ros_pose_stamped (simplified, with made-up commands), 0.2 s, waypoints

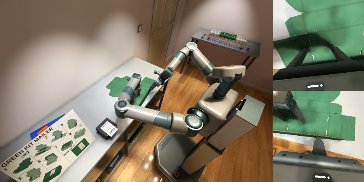R 559 -25 920, 38 18 -91, 27 -96 -7, 0. L 609 152 875, -2 -1 -100, 27 -96 0, 104. Base. Camera 53 751 1845, 47 -50 -73, -71 -71 4
right_pose: {position: {x: 0.5591, y: -0.0249, z: 0.9203}, orientation: {x: -0.969, y: -0.126, z: -0.203, w: 0.065}}
right_gripper: {position: 0.0000}
left_pose: {position: {x: 0.6092, y: 0.1522, z: 0.8748}, orientation: {x: 0.991, y: 0.136, z: -0.008, w: 0.002}}
left_gripper: {position: 0.1036}
base: {forward: 0.0000, left: 0.0000, turn_left: 0.000}

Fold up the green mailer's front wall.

right_pose: {position: {x: 0.5953, y: -0.0162, z: 0.9052}, orientation: {x: -0.966, y: -0.127, z: -0.205, w: 0.097}}
left_pose: {position: {x: 0.6070, y: 0.1536, z: 0.8620}, orientation: {x: 0.992, y: 0.126, z: -0.017, w: 0.003}}
left_gripper: {position: 0.1038}
base: {forward: -0.0001, left: 0.0001, turn_left: 0.000}
